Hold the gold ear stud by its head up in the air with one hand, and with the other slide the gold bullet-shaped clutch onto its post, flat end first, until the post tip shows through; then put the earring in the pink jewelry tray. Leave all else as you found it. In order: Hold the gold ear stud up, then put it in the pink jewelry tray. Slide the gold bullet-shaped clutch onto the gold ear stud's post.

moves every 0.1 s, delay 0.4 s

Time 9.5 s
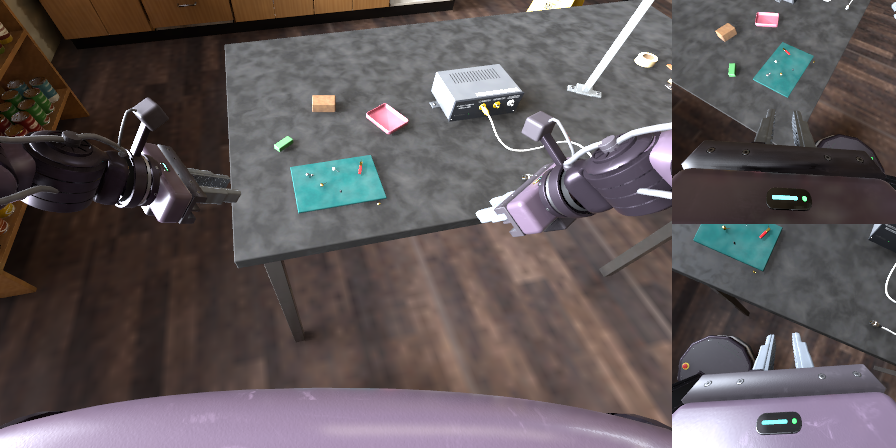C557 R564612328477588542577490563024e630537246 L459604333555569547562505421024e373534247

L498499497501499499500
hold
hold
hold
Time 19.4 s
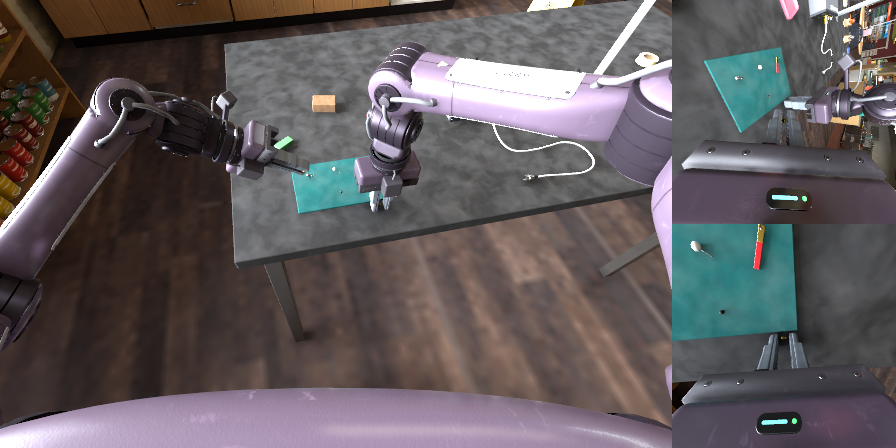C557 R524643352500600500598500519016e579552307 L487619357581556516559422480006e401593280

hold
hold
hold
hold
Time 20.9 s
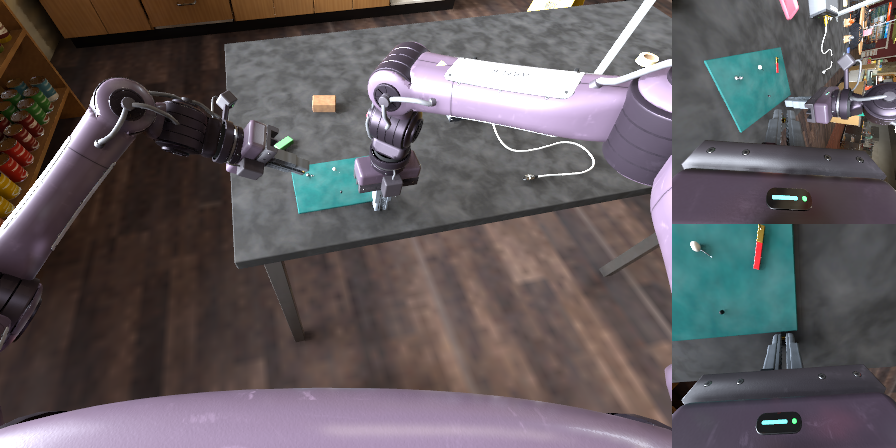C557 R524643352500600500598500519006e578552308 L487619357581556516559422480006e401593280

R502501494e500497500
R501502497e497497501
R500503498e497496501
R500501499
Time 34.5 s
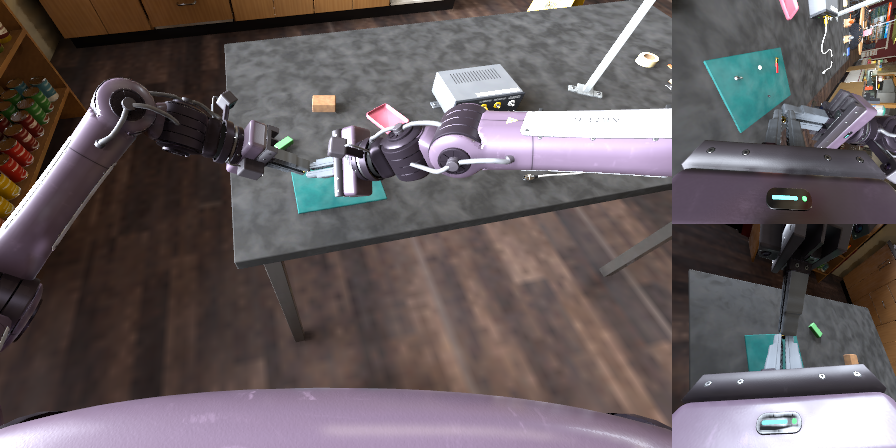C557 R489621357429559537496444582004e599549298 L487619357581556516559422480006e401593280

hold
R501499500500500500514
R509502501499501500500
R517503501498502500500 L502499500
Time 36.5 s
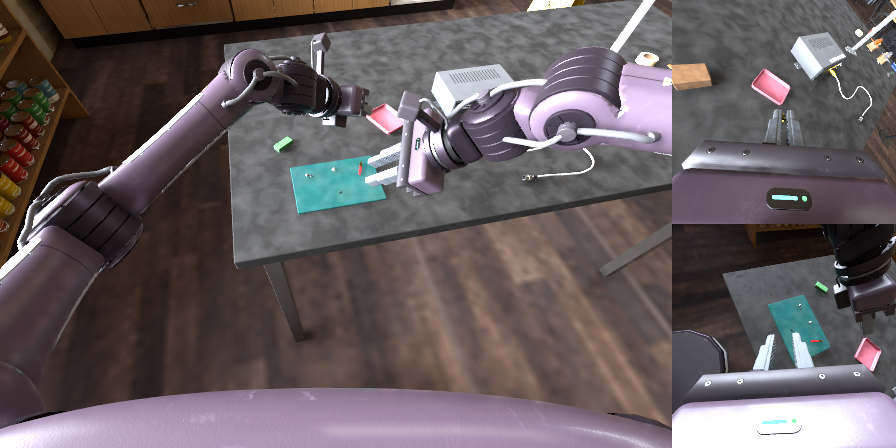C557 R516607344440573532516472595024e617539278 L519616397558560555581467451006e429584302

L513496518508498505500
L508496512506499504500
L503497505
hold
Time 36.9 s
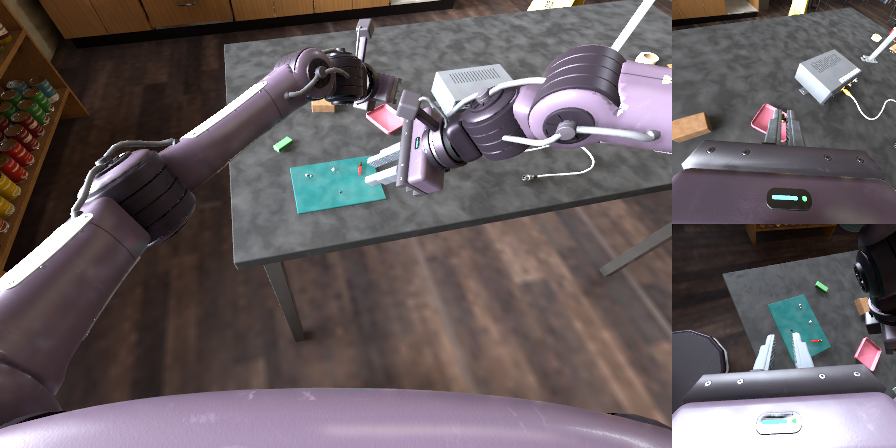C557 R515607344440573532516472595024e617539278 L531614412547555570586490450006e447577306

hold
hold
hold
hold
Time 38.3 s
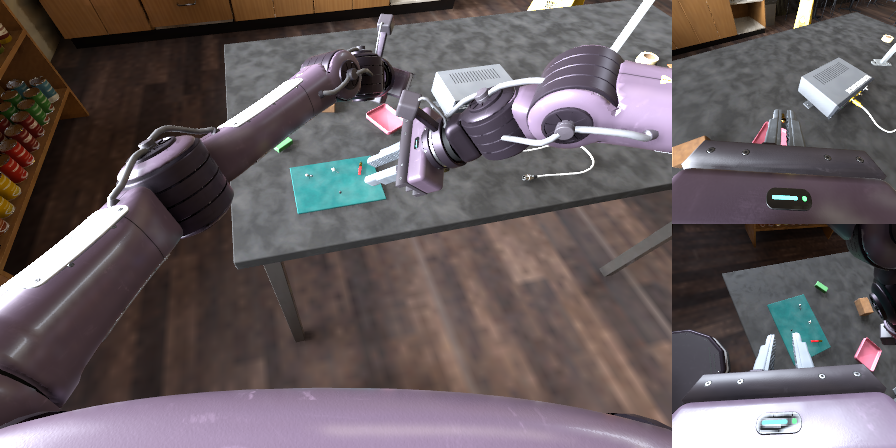C557 R515607344440573532516472595024e617539279 L535613419542551575587500451006e458573307

R499522499e499522502 L499521498e505520499
R499519498e499521502 L499519497e504519499
R499517498e499519501 L498517497e504518500
R499517499e499519502 L498516498e504517500
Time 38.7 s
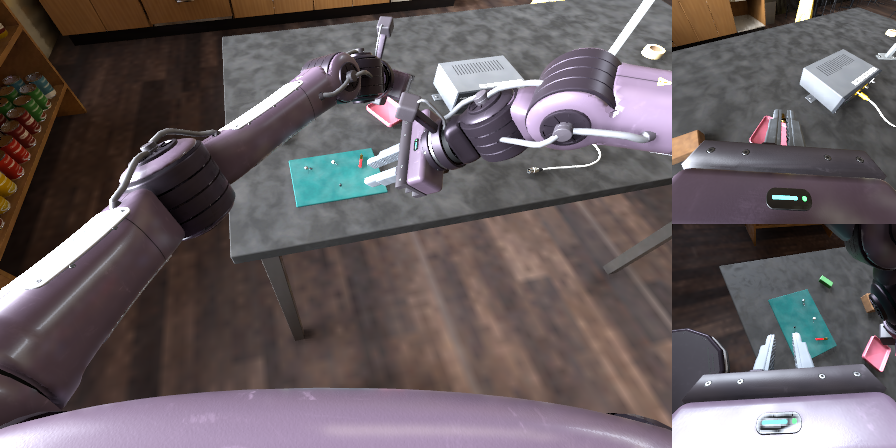C557 R515608344440573532516472595024e617538279 L535615419542551575587500451006e458572306

R499513499e499518501 L498512499e504516500
R499506499e499511501 L499505498e503509501
hold
hold
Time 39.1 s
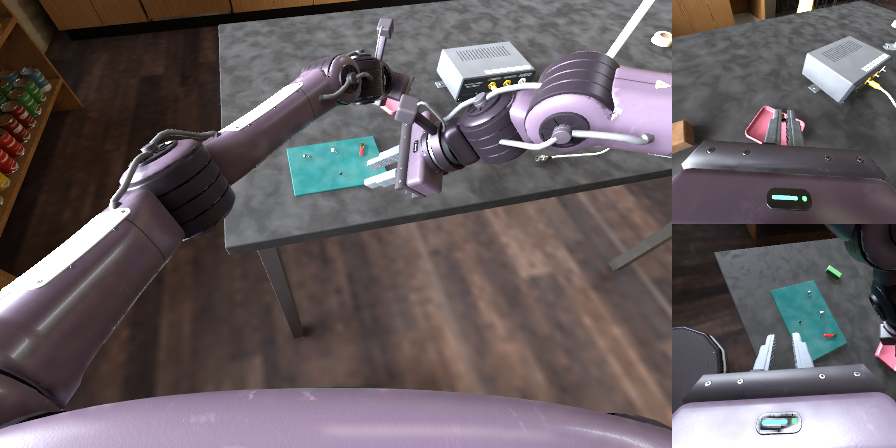C557 R515609344440573532516472595024e617538279 L535615419542551575587500451006e458573306

L498500498
hold
L499501498
L498506498
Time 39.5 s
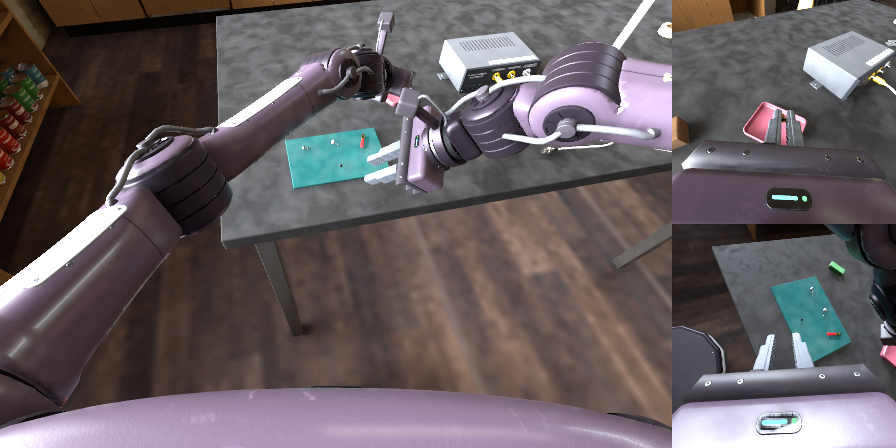C557 R515607344440573532516472595024e617538279 L536613419542551575587500451006e457573307

L497511498
L497512499
L498510498
L499507497
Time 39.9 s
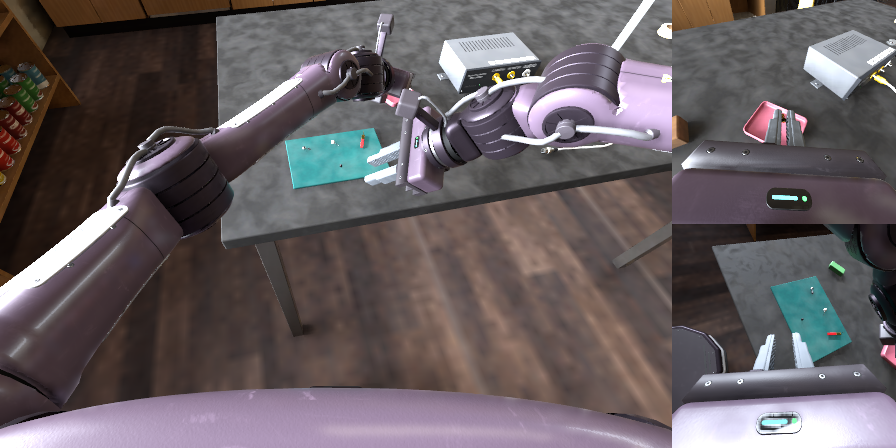C557 R515607344440573532516472595024e617539279 L535614419542551575587500451006e458573307

L498504498
hold
hold
hold
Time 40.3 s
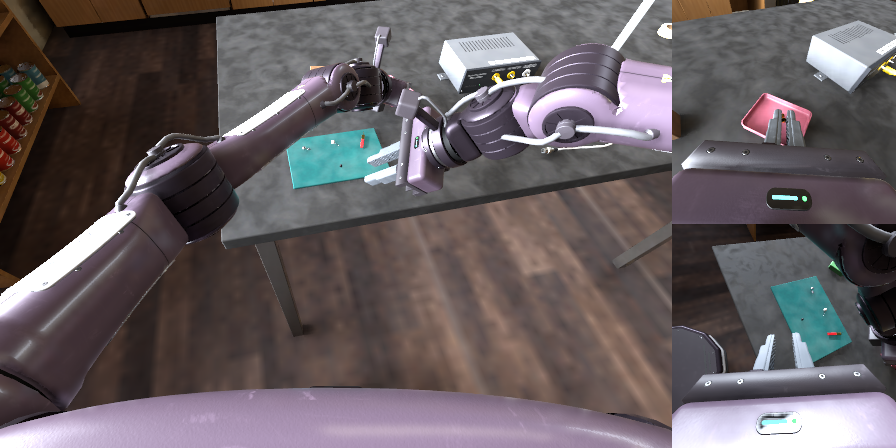C557 R515607344440573532516472595024e617539279 L535619419542551575587500451006e459574306

hold
hold
L498498498
hold
hold
hold
L498499498500500500511
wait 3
L499494497
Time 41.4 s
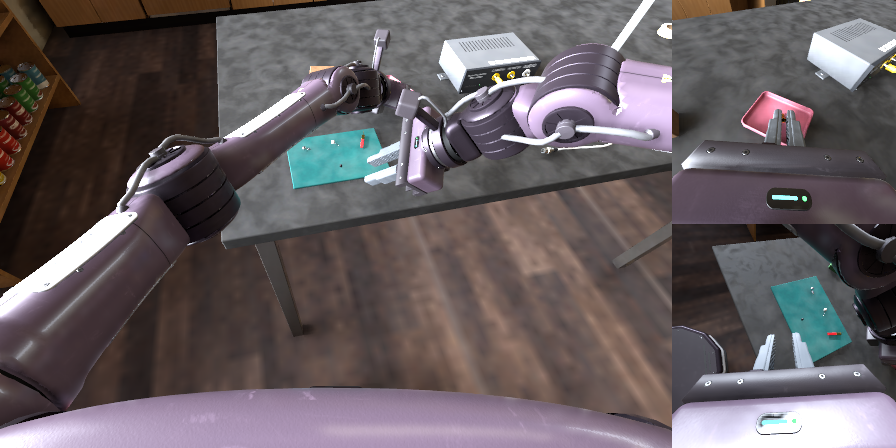C557 R515607344440573532516472595024e617539279 L535620419542551575587500451006e459575306

L498484496
L496478493497499502500
L492479486492500505500
L489481481489500506500
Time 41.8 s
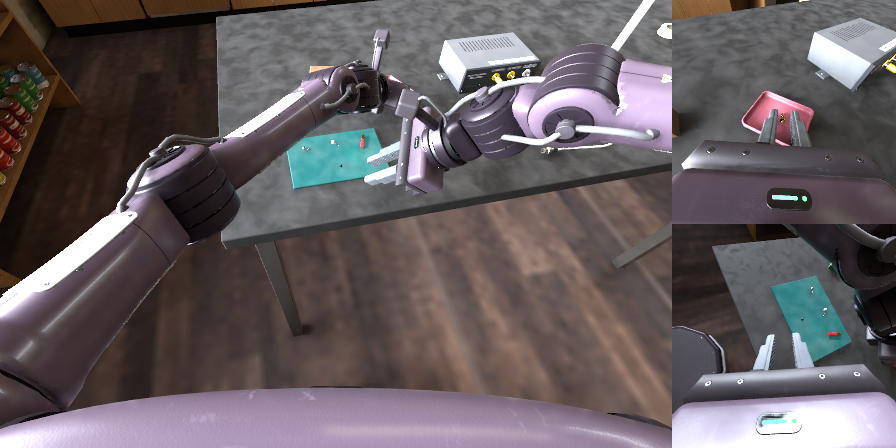C557 R515607344440573532516472595024e617539279 L535620419542551575587500451017e459575306

L488484480488500506500
L490486483489500506500
L492490487492500505500
L495494490495500503500
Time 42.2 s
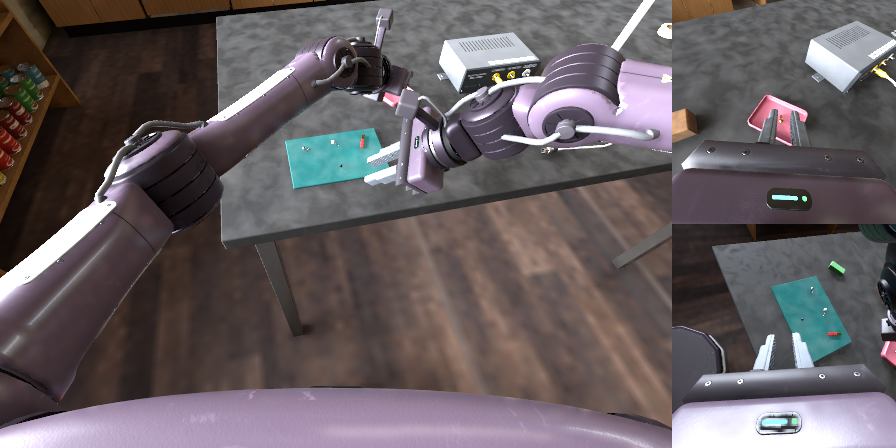C557 R515607344440573532516472595024e617539279 L533612415540558571587500451017e455572307

hold
hold
hold
L499499498
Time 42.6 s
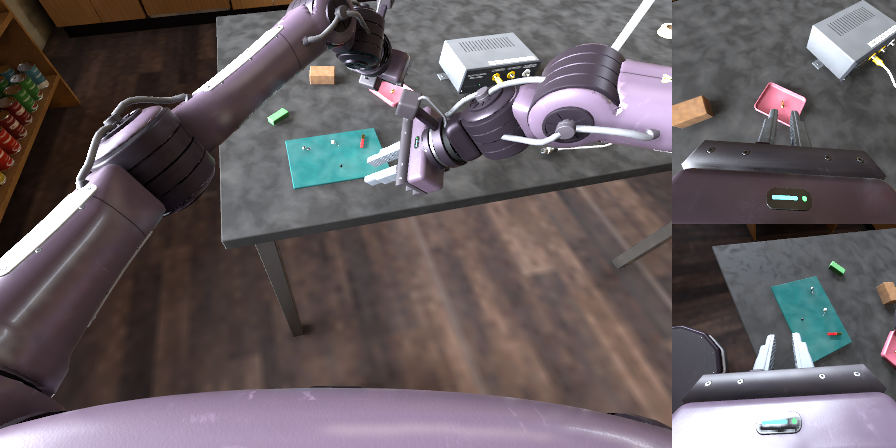C557 R515607344440573532516472595024e617539279 L529607410535570563587501451017e454566309

hold
hold
hold
hold
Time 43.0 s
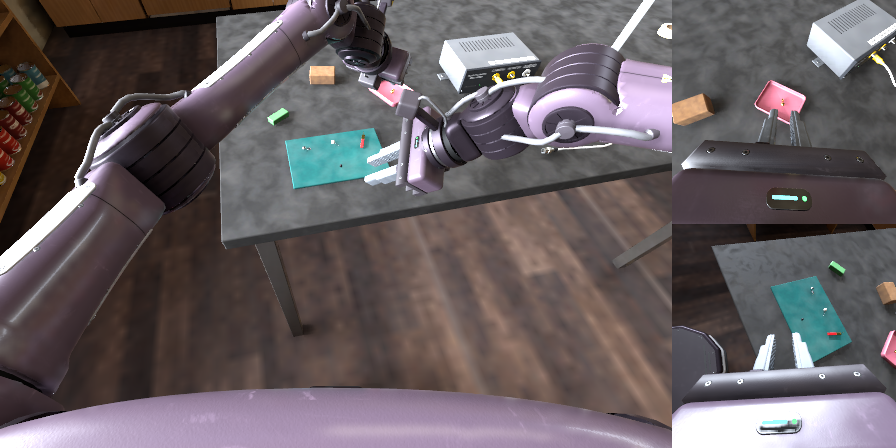C557 R515607344440573532516472595024e617539279 L529606409534571561587501451017e454565309

hold
hold
hold
hold
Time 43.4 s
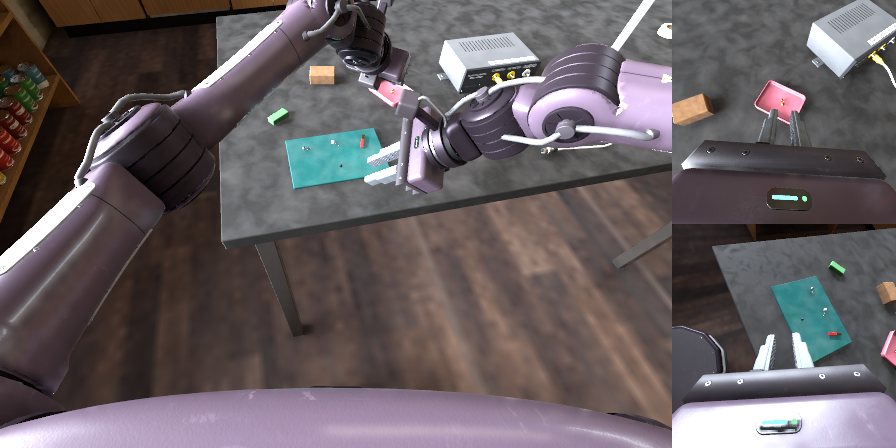C557 R515607344440573532516472595024e617539279 L529606409534571561587501451017e454565309

hold
hold
hold
hold
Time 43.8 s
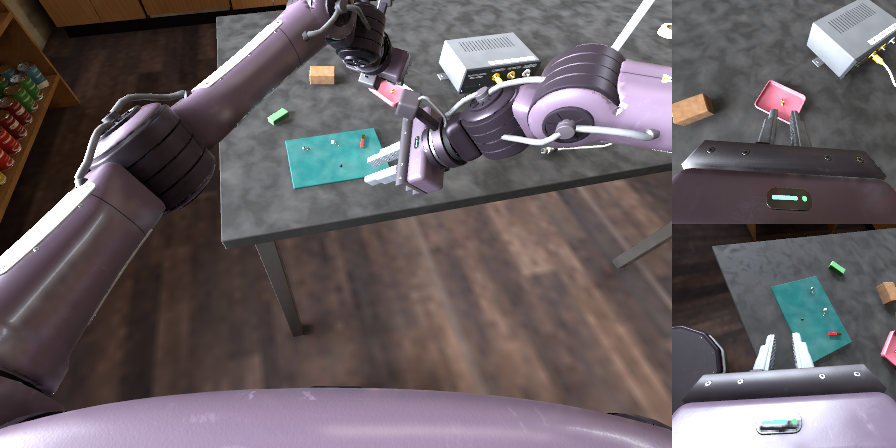C557 R515607344440573532516472595024e617539279 L529606409534571561587501451017e454565309

hold
hold
hold
hold
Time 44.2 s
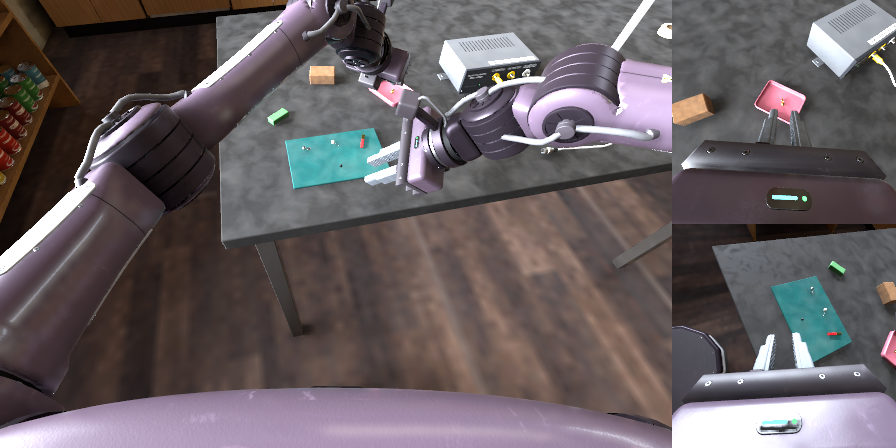C557 R515607344440573532516472595024e617539279 L529606409534571561587501451017e454565309

done
